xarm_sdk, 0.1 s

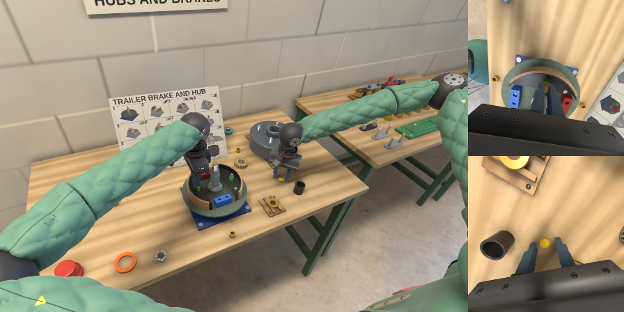R 682 -40 23, 0 0 -100, 71 70 0, 36. L 673 308 130, -1 1 -100, 100 6 -1, 8. Base. Camera 98 456 757, 68 -33 -66, -39 -92 6
right.set_servo_cartesian([681.5, -40.3, 22.9, 180.0, 0.1, 134.6])
right.set_gripper_position(279)
left.set_servo_cartesian([673.4, 307.5, 130.1, -179.7, -0.6, 93.3])
left.set_gripper_position(61)
base.move(0.0, 0.0, 0.0)

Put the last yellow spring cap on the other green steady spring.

right.set_servo_cartesian([680.4, -41.4, 16.0, 179.9, 0.2, 134.6])
left.set_servo_cartesian([651.6, 347.5, 140.1, -179.8, -4.9, 89.9])
left.set_gripper_position(298)
